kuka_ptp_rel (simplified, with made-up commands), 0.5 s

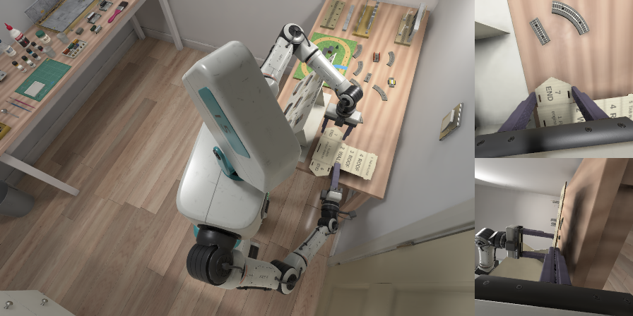R joints 36 -1 -79 54 -16 36 -41, 384 269 37, 2 100 0, 0 0 -100, 1. L joints 97 84 -118 113 -98 70 -70, 351 423 49, 0 0 -100, 98 -19 0, 85. Torso joints 391. Base. Camera 188 -254 1098, -19 40 -90, 96 26 -9

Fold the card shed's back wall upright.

R: PTP_REL {A1 0.25, A2 0.03, A3 -0.14, A4 -0.04, A5 -0.26, A6 0.07, A7 -0.27}
R: GRIP(0.0)
L: PTP_REL {A1 0.10, A2 0.03, A3 0.10, A4 0.04, A5 0.09, A6 0.19, A7 -0.02}
L: GRIP(103.7)
